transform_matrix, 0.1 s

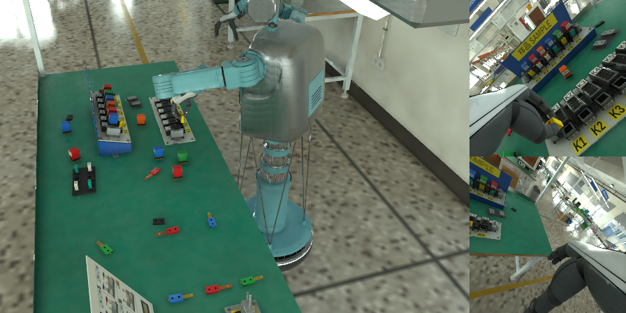R 442 -321 1076, 0 0 -100, 100 0 0, 96, tips 15 -11 123, 21 104 124, 4 105 125. L 402 172 884, 0 0 -100, -70 -71 0, 8, tips 15 -34 124, 22 -56 125, 4 -57 125. Base. Camera -619 1693 1993, 36 -72 -59, -89 -46 3
right matrix: 0.001 1.000 -0.001 0.442 1.000 -0.001 -0.002 -0.321 -0.002 -0.001 -1.000 1.076; gripper: 0.096; thumb: 0.015 -0.011 0.123; index: 0.021 0.104 0.124; middle: 0.004 0.105 0.125
left matrix: 0.711 -0.703 0.001 0.402 -0.703 -0.711 0.004 0.172 -0.002 -0.003 -1.000 0.884; gripper: 0.008; thumb: 0.015 -0.034 0.124; index: 0.022 -0.056 0.125; middle: 0.004 -0.057 0.125
base: 0.000 0.000 0.000

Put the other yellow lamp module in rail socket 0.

right matrix: 0.001 1.000 -0.001 0.442 1.000 -0.001 -0.001 -0.320 -0.001 -0.001 -1.000 1.076; thumb: 0.015 -0.012 0.123; middle: 0.004 0.106 0.125
left matrix: 0.709 -0.705 0.001 0.403 -0.705 -0.709 0.000 0.167 0.000 0.000 -1.000 0.870; gripper: 0.000; thumb: 0.017 -0.044 0.120; index: 0.021 -0.049 0.122; middle: 0.004 -0.053 0.123
